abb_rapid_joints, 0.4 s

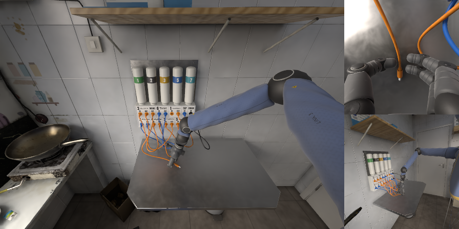R joints 102 13 -128 101 -39 2 -167, 735 86 27, 7 24 -97, 96 -29 0, 20, tips 0 -22 159, 15 21 160, -15 20 160. Torso joints 714. Base. Head 7 31. Camera 148 9 773, 85 11 -52, 13 -99 0
MoveAbsJ [101.6,13.1,-128.2,100.9,-39.2,1.6,-166.9], vmax, fine, tool0;
g_MoveTo 20.3;
Set_thumb [0.0,-22.2,159.0];
Set_index [15.2,20.9,159.9];
Set_middle [-15.2,20.4,160.2];
Set_torso [714.1];
Set_base [0.0,0.0,0.0];
Set_head [7.5,30.8];

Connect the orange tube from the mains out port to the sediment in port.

MoveAbsJ [100.8,13.1,-128.5,100.6,-38.6,0.8,-167.3], vmax, fine, tool0;
g_MoveTo 20.4;
Set_thumb [0.0,-22.1,159.0];
Set_index [15.2,21.0,160.0];
Set_middle [-15.2,20.3,160.3];
Set_base [0.1,-0.1,0.0];
Set_head [7.4,30.8];
